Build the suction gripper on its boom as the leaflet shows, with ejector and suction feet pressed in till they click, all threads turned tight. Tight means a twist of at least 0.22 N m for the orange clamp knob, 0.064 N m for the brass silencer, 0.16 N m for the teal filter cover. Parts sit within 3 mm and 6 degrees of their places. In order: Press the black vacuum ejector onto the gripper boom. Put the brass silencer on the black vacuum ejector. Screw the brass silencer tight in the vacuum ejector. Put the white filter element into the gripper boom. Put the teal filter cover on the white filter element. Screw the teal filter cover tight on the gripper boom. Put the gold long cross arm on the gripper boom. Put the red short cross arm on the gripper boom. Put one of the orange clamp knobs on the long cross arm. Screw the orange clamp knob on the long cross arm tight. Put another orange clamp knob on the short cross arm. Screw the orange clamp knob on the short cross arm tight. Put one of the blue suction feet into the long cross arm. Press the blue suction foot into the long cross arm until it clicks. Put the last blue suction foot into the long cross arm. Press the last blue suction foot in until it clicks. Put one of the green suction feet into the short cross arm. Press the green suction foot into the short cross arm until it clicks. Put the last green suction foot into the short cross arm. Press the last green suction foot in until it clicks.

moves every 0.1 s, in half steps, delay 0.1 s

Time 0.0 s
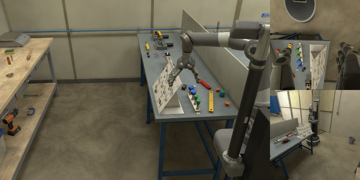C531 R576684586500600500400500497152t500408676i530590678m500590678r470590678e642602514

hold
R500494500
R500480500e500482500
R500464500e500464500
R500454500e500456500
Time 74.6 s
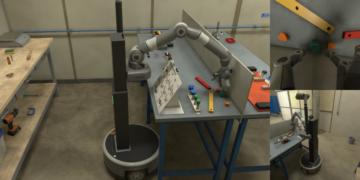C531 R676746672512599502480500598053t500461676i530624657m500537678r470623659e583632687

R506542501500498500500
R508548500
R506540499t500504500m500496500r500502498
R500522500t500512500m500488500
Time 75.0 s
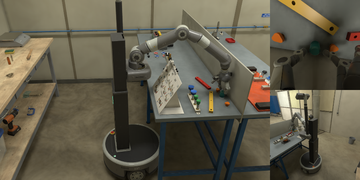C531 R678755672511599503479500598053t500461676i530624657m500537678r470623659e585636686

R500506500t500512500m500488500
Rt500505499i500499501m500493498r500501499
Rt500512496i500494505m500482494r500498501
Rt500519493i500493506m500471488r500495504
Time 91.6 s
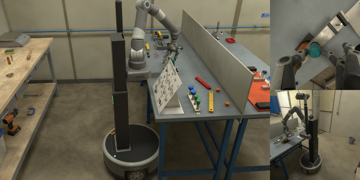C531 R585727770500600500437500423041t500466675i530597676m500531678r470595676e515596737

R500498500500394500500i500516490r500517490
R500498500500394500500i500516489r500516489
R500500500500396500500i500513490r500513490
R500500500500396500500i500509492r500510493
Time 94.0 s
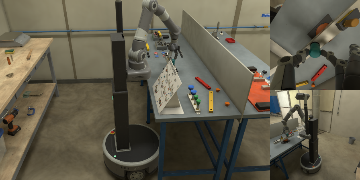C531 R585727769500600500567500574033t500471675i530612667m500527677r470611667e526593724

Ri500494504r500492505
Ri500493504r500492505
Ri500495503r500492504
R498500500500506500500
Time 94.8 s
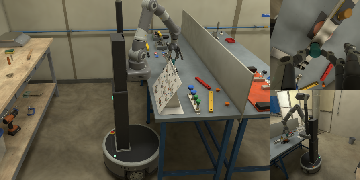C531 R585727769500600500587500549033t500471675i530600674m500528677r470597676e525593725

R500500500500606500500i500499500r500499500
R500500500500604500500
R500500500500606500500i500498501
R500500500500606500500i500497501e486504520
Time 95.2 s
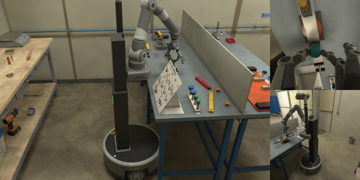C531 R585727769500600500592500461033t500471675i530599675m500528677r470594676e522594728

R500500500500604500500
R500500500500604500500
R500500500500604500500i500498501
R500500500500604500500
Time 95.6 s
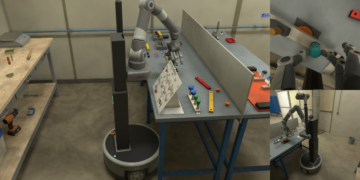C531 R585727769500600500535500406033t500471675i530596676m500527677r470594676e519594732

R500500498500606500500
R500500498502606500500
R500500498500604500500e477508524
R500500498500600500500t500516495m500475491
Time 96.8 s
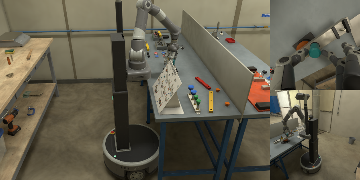C531 R585727769500600500459500409047t500464676i530602673m500534678r470601673e516595735

R500500500500396500500i500515489r500514491
R500500500500394500500i500512491r500512491
R498500500500396500500i500507494r500509493
R500500500500396500500
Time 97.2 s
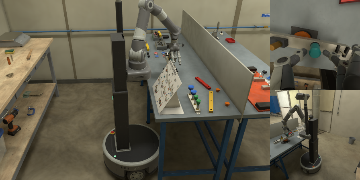C531 R585727769500600500538500408052t500461676i530622659m500537678r470620661e520594730

R500500500500396500500i500501499
R500498500500396500500i500505496
R500498498500396500500i500505496
R500500500500396502500i500502498
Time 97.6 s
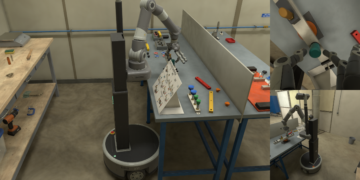C531 R585727769500600500593500464053t500461676i530624658m500537678r470625657e523594727

R500500500500396502500
R500500500500396500500i500501499
R500500500500398500500
R500500498500402500500t500502500i500502498m500498500e505498495
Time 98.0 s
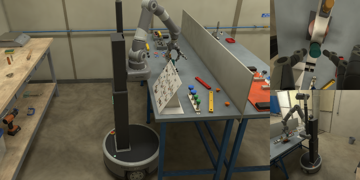C531 R585727770500600500594500534053t500461676i530622659m500537678r470625657e525593725

R500500500500436500500t500511500i500502498m500490500
R500500500500476500500t500512500m500489500
R500500500t500501500m500498500
Rt500506498i500500499m500490497r500498502
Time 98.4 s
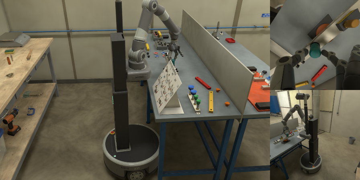C531 R585727769500600500567500575037t500469676i530622659m500529678r470625657e526593724

Rt500513496i500497502m500479493r500495504
Rt500520493i500494505m500469488r500491507
R500498498500504500500i500494504m500471489r500492506
R498498498500536500500t500520493i500495503m500470488r500492506
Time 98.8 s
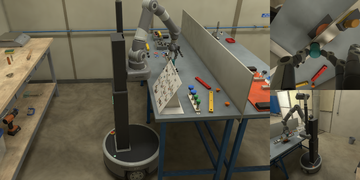C531 R585727770500600500567500574033t500470675i530614666m500527677r470617663e526593724

R498498498500576500500i500496502r500492505
R500498498500596500500r500492505
R500498500500600500500i500503498r500492505
R500498500500600500500i500504497r500492505
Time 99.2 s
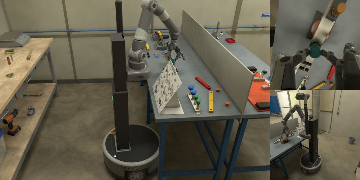C531 R585728770500600500597500525033t500471675i530604673m500527677r470608669e524594726

R500498498500602500500r500492505
R498498498500606500500r500492504
R498498498500606500500
R498498498500604500500
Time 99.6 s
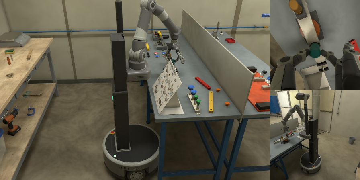C531 R585728769500600500585500448033t500471675i530602674m500527677r470598675e522594729

R498498498500604500500r500497501e484504519
R498498498500606500500
R498498500500604500500
R498498498502604500500
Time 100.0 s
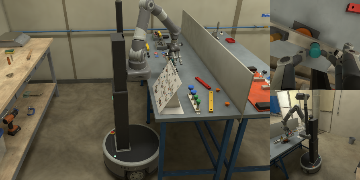C531 R585728769500600500521500402033t500471675i530602674m500527677r470595676e519595733

R498498498502606500500
R498498500500606500500
R498498500500604500500t500519494i500506497m500472489
R498498500500576500500t500509498i500503498m500486496
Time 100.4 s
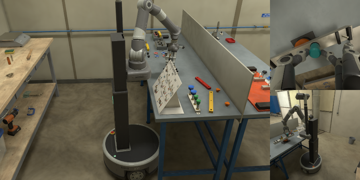C531 R585728769500600500452500412033t500471675i530602674m500527677r470595676e516596736

R498498500500532500500t500499500i500499500m500499500
Rt500499500i500496503m500501500
Rt500498500i500499501m500503500
R500500500500472500500t500497500m500503500
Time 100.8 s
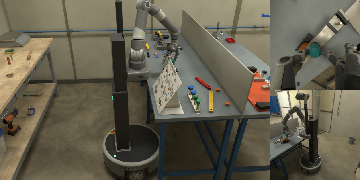C531 R585727769500600500425500434037t500468676i530602674m500529677r470595676e514596738

R500500500500428500500t500493500i500507496m500507500r500510495
R500500498500402500500t500493500i500513491r500519489
R500498498500396500500t500495500i500511492m500505500r500520488
R500498500500394500500t500498500i500514489r500518488
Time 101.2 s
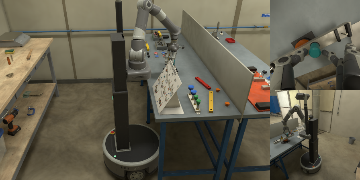C531 R585728769500600500472500404050t500462676i530611668m500535677r470607669e518595734

R500500500500394500500i500510491r500513491
R500500500500396500500i500509493r500508494
R500500500500396500500r500504497
R500500500500396500500
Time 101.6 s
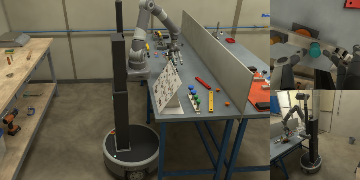C531 R585728769500600500551500414052t500461676i530623658m500536678r470624658e521594730

R500498500500396500500i500501499e508498489
R500498500500396502500r500501499
R500500500500396502500
R502500498500396500500
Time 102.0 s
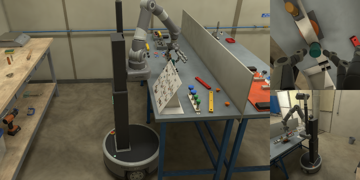C531 R585727769500600499595500468052t500461676i530624657m500536678r470623658e523594728

R500500498500396500500r500502498
R498500500500398500500
R500500500500400500500
R500500500500424500500t500508500m500493500r500502498
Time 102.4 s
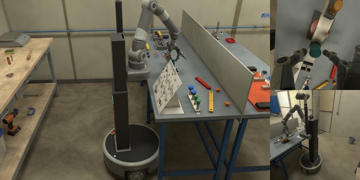C531 R585728769500600500584500554052t500461676i530625657m500536678r470623659e526593724

R500500500500466502500t500512500m500489500
R500500498500492502500m500489500
R500500500500500500500t500505499i500498502m500493499r500501499
Rt500510497i500493506m500483495r500498501
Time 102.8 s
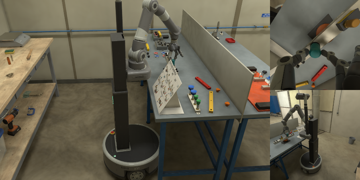C531 R585728769500600500567500574036t500470676i530625657m500529678r470622659e526593723

Rt500517494i500493506m500472489r500495504
Rt500518493i500492506m500470488r500493505
R500498500500524500500t500521493i500492506m500469488r500494504
R500498498500564500500i500492506r500496503
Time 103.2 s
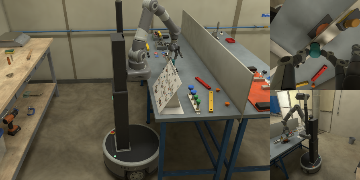C531 R585728769500600500569500572033t500471675i530616664m500527677r470611668e526593724

R500498500500592500500i500492505
R500498500500602500500i500492505r500502499
R500498500500606500500i500492505e485502515
R500498500500606500500i500492505r500499500
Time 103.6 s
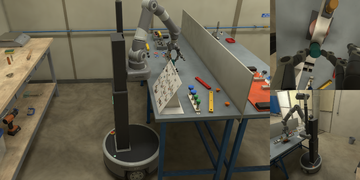C531 R585728769500600500599500510033t500471675i530607670m500527677r470609670e524594726

R500498498500604500500i500492504
R500498498500604500500r500498501
R500498498500604500500i500496502r500495503
R500498498500606500500i500496501r500494503
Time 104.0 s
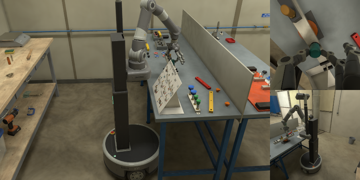C531 R585728769500600500576500435033t500471675i530598675m500527677r470607671e522594730

R498498498500606500500
R498498498500604500500r500496502e482502521
R498498500500604500500r500496502
R498498500500604500500
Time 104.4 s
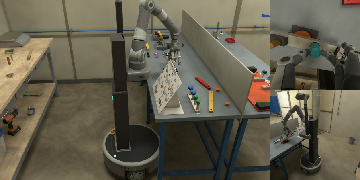C531 R585728769499600500505500400033t500471675i530594676m500527677r470600674e518595734

R498498498500604500500
R498498498500604500500t500520493r500497501
R498498500500584498500t500511497m500483495r500499500
R498498500500542498500t500501500m500498500r500501500
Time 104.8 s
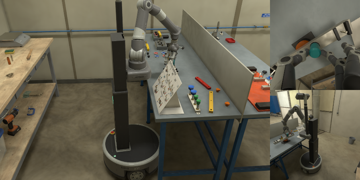C531 R585728769499600500439500421033t500471675i530594676m500527677r470597676e515596738

R498498500500510500500t500499500m500501500r500502499
Rt500498500m500502500
R500500500500478500500t500497499m500503499
R500500498500438500500t500493500i500507497m500507500r500507497
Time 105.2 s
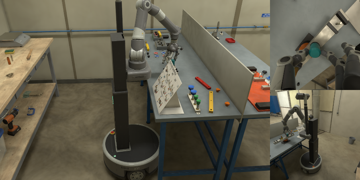C531 R585728769500600500425500434038t500468676i530594676m500529678r470598675e514596739

R500500498500406500500t500492500i500515492m500507500r500515491
R500500500500396500500t500495500i500522488r500516490
R500500500500394500500i500519488r500515490
R500500500500394500500i500514489r500513490
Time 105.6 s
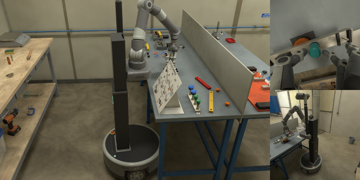C531 R585728769500600500477500403051t500462676i530609669m500536678r470610668e518595734

R500498500500396500500i500508493r500509493
R500498500500396500500i500506495r500504496
R500500500500396500500r500505496
R500500500500396500500
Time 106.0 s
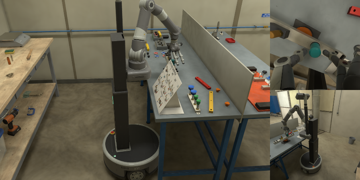C531 R585728769500600500556500417052t500461676i530623658m500536678r470621660e521594730

R500500498500396500500
R500498498500396502500r500501499
R500500500500398502500
R500500500500398500500e505500493
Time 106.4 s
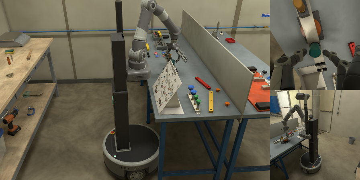C531 R585728769500600500600500493052t500461676i530624657m500536678r470625657e525594726

R500500500500396500500
R498500500500398500500
R500500498500416500500t500507500m500494500
R500500498500458500500t500512500m500488500
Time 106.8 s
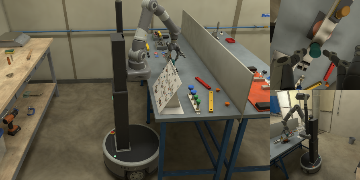C531 R585728769500600500581500559052t500461676i530624657m500536678r470625657e526593724

R500500500500490500500t500505500m500496500
Rt500507499i500497502m500490498r500497503
Rt500512496i500493506m500480493r500494505
Rt500519493i500492506m500469488r500493506
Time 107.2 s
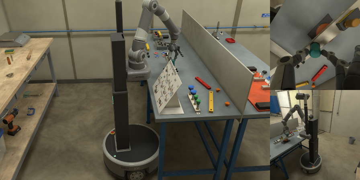C531 R585728769500600500568500574038t500469676i530623658m500530678r470624657e526593724

Ri500492506r500492506
R498498500500516500500t500520493i500492506m500469488r500492506
R498498500500556500500i500492505r500492506
R500498500500590500500i500492505r500492505
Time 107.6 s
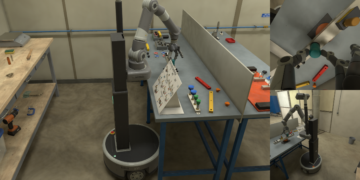C531 R585728769500600500576500565033t500471675i530613666m500527677r470614666e526593724

R500498500500604500500i500492505r500492505
R500498500500604500500i500492505r500492505
R500498500500602500500i500492504r500492505
R500498500500602500500i500492504
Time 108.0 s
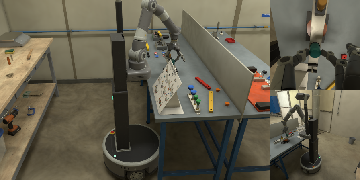C531 R585728769500600499600500503033t500471675i530604671m500527677r470605671e524594726

R500498500502604500500i500493504
R500498500502604500500e483502515
R500498500500604500500
R500498500500602500500
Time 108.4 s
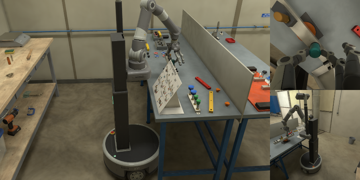C531 R585728769500600500564500423033t500471675i530595676m500527677r470600675e521594731

R500498500500604500500
R498498498500606500500
R498498500500606500500
R500498500500600500500
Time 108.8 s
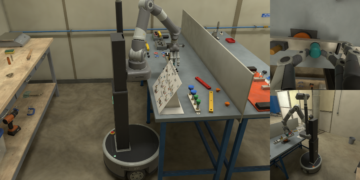C531 R585728769500600500488500401033t500471675i530595677m500527677r470599675e518595734

R500498498500590500500
R500498498500576500500
R498498498500558500500
R498496498500530500500
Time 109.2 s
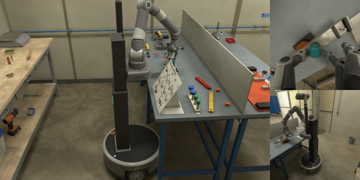C531 R585728769500600500435500424033t500471675i530595677m500527677r470599675e515596738

hold
R500498500
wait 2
Rt500513496m500480493
Rt500503499m500495499
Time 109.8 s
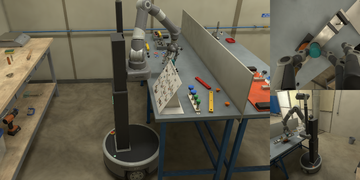C531 R585728769500600500425500434034t500470675i530595677m500528677r470599675e515597739

Rt500499500m500501500
R498498498500496500500t500498500m500502500
R498498498500468500500t500497500m500503500
R500498500500436500500t500495500i500504498m500505500r500503498
R500500500500424500500t500493500i500516491m500506500r500513492
R500500500500428500500t500503500i500529480m500496500r500525482
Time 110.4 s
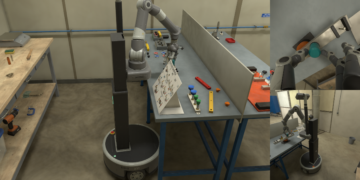C531 R585728769500600500444500417042t500466675i530595676m500531678r470600675e516596737

R500500500500456500500t500504500i500525483m500496500
Rt500510500
R500500500500498500500t500504500m500496500
Rt500499500m500496500
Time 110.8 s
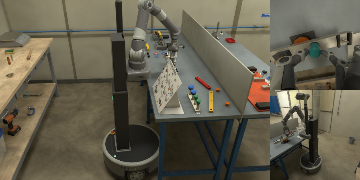C531 R585728769500600500476500403038t500468676i530624657m500530678r470623658e518595734

Rt500503499m500496499
Rt500512497i500497503m500484495r500495504
Rt500520494i500493506m500474490r500493506
Rt500522493i500491508m500470488r500492506
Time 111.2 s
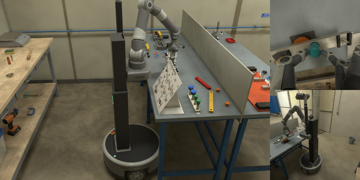C531 R585728769500600500476500403035t500469675i530624657m500528678r470624658e518595734

R500498498502522500500i500492506m500469488r500492506
R500498498502560500500t500521493i500492506r500492506
R500498498500578500500i500493505r500492505e481506523
R500498498498574500500m500470488r500492505
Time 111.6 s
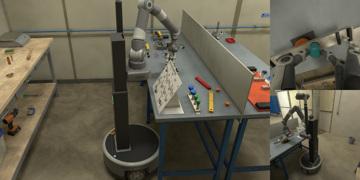C531 R585728770499600501456500410033t500471675i530611668m500527677r470614666e517596735

R500498498500552500500r500492505
R500498498500522500500i500501499r500492505
Rr500492505
Rr500492504
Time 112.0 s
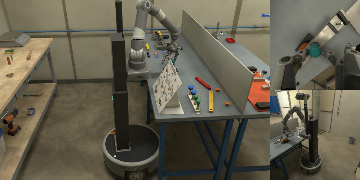C531 R585728770499600500425500434033t500471676i530605672m500527677r470603672e514597739

hold
hold
Rt500511497i500503498m500485495r500500501
Rt500499500i500501500m500499500r500502499
Rt500498500m500501500r500502499
